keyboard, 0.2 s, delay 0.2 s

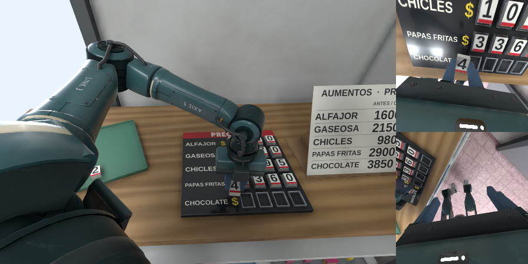R 335 235 113, 0 100 0, 76 0 -64, 110. L 98 439 300, 1 100 1, 100 -1 -8, 27. Base. Head 40 40. Camera 508, 0 64 77, 100 0 0

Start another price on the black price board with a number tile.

L> d8 f3 s3 q1 x27
